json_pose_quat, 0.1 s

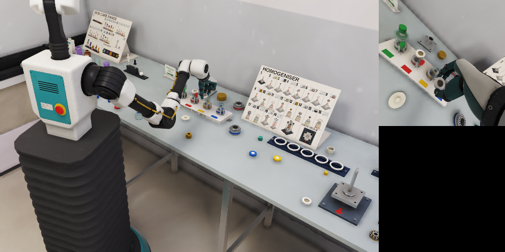R 592 -374 134, 0 2 -100, 98 -18 0, 30, tips 15 22 124, 24 67 126, 6 67 125, -10 41 61, -21 40 56. Base. Camera -993 -837 1017, 79 27 -55, 34 -94 2
{"arm": {"position": [0.592, -0.374, 0.134], "rotation": [0.007, -0.767, -0.642, -0.007], "gripper": 0.030, "thumb": [0.015, 0.022, 0.124], "index": [0.024, 0.067, 0.126], "middle": [0.006, 0.067, 0.125], "ring": [-0.010, 0.041, 0.061], "little": [-0.021, 0.040, 0.056]}, "base": [0.000, 0.000, 0.000]}

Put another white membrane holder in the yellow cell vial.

{"arm": {"position": [0.641, -0.374, 0.136], "rotation": [0.000, -0.832, -0.555, 0.000], "gripper": 0.015, "thumb": [0.016, 0.028, 0.124], "index": [0.023, 0.064, 0.125], "middle": [0.006, 0.065, 0.124], "little": [-0.021, 0.039, 0.056]}}
